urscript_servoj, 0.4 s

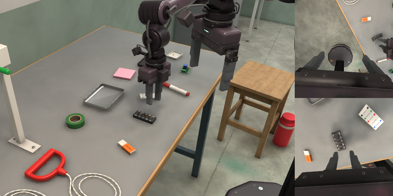R joints 71 53 -75 87 -84 -8 9, 516 -279 81, 3 9 -100, -92 -38 -7, 33. L joints 144 -9 -140 84 -33 58 -171, 511 -30 309, 0 0 -100, 0 -100 0, 110. Torso joints 757. Camera 930 468 655, -38 -74 -56, -90 44 4
servoj([1.2314, 0.9195, -1.3145, 1.5218, -1.4618, -0.1440, 0.1644]) # right
rq_move(179) # right
servoj([2.5135, -0.1485, -2.4388, 1.4660, -0.5832, 1.0150, -2.9907]) # left
rq_move(0) # left
set_torso([0.757])

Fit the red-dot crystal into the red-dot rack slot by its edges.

servoj([1.3699, 0.7964, -1.5529, 1.3806, -1.4169, -0.0852, -0.0394]) # right
servoj([2.5144, -0.1501, -2.4362, 1.4658, -0.5839, 1.0158, -2.9890]) # left
